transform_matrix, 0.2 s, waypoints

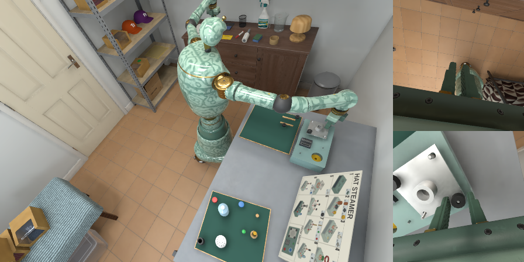R 522 -594 108, 0 0 -100, 91 41 0, 31. L 364 659 233, -1 0 -100, 62 -78 -1, 11. Base. Camera -218 -971 1072, 4 58 -81, 92 -33 -19
right matrix: -0.412 0.911 0.002 0.522 0.911 0.412 -0.005 -0.594 -0.005 0.000 -1.000 0.108; gripper: 0.031
left matrix: 0.784 0.621 -0.009 0.364 0.621 -0.784 0.004 0.659 -0.004 -0.009 -1.000 0.233; gripper: 0.011
base: 0.000 0.000 0.000

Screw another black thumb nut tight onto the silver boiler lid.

right matrix: -0.571 0.821 0.002 0.522 0.821 0.571 -0.005 -0.594 -0.005 -0.001 -1.000 0.108
left matrix: 0.783 0.621 -0.009 0.364 0.621 -0.783 0.004 0.659 -0.005 -0.009 -1.000 0.233
